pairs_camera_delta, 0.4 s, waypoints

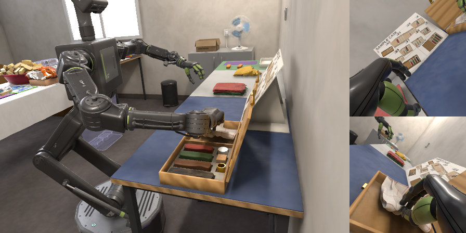R 136 46 897, 29 58 76, 30 -81 50, 0, tips 14 35 124, 23 50 125, 5 49 126, -10 43 56, -22 42 51. L 131 -217 1402, 45 89 0, -55 28 78, 60, tips 15 -9 124, 24 -85 125, 6 -84 125, -10 -40 66, -21 -39 60. Base. Camera 446, -9 -92 -37

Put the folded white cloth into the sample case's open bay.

R: position x=-6 y=+20 z=-11 rotation rx=+3.3 ry=+0.3 rz=-1.4 thumb thumb_x=+2 thumb_y=+18 thumb_z=-6 index index_x=-2 index_y=-7 index_z=-3 middle middle_x=+0 middle_y=-9 middle_z=-6 ring ring_x=+0 ring_y=+0 ring_z=+0 little little_x=+0 little_y=-1 little_z=+1 | L: position x=+0 y=+0 z=+0 grip=-1 thumb thumb_x=+0 thumb_y=+0 thumb_z=+0 index index_x=+0 index_y=+0 index_z=+0 middle middle_x=+0 middle_y=+0 middle_z=+0 ring ring_x=+0 ring_y=+0 ring_z=+0 little little_x=+0 little_y=+0 little_z=+0 | base forward=+0 left=+0 turn_left=+0.0
